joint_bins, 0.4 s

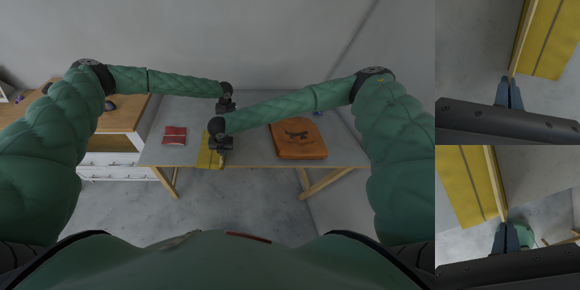R joints 85 30 -111 125 69 -81 105, 548 -29 934, 8 -10 -99, -10 -99 10, 2. L joints 86 21 -107 92 85 -65 -114, 788 -59 933, 4 -11 -99, 11 99 -10, 2. Torso joints 802. Base. Head 0 53. Camera 140 -4 1553, 60 0 -80, 0 -100 0

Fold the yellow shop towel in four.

128 112 128 118 134 120 133 0 125 140 130 133 128 135 122 0 128 128 128 128 128 128
